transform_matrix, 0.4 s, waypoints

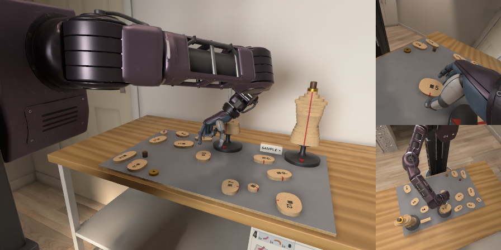R 483 -208 63, -37 0 -93, 0 100 0, 39, tips 13 4 105, 12 75 106, 5 37 62, -8 34 55, -18 33 49. Base. Camera -207 -421 360, 87 37 -31, 39 -92 -1
matrix: -0.927 0.003 -0.374 0.483 0.003 1.000 0.002 -0.208 0.374 0.001 -0.927 0.063; gripper: 0.039; thumb: 0.013 0.004 0.105; index: 0.012 0.075 0.106; middle: 0.005 0.037 0.062; ring: -0.008 0.034 0.055; little: -0.018 0.033 0.049
base: 0.000 0.000 0.000

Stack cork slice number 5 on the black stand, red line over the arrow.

matrix: -0.928 0.000 -0.372 0.477 0.000 1.000 0.000 -0.187 0.372 0.000 -0.928 0.021; gripper: 0.033; thumb: 0.013 0.009 0.105; index: 0.013 0.070 0.106; middle: 0.005 0.036 0.062; little: -0.018 0.033 0.050
